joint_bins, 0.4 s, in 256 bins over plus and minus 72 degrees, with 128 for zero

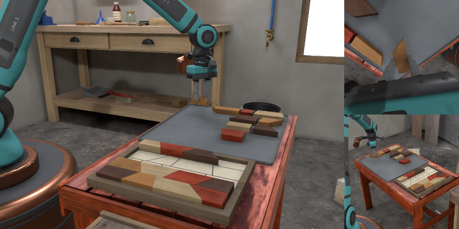R joints -40 22 106 0 52 -105, 620 467 643, -1 0 -100, -57 -82 0, 34. Camera 939 -603 926, -36 88 -30, 93 38 -1

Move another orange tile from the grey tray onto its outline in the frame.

144 126 130 128 128 180 56
